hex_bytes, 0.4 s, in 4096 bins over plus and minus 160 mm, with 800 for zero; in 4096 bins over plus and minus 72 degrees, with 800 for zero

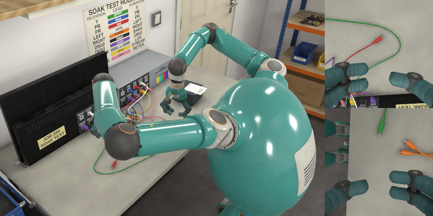R 62 800 1091, 1 100 2, -89 0 46, 26, tips 0 -22 130, 12 21 131, -12 21 130. L -201 754 911, -5 99 13, -77 4 -63, 26, tips 0 22 129, 12 -21 131, -12 -21 131. Base. Camera 1785, 0 57 82, 100 -1 0

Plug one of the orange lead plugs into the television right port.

BBA8849D88018189F2CA6800800800800800800800800800AF88F66AD7D280E841CAB800800800800800800800800800800800800
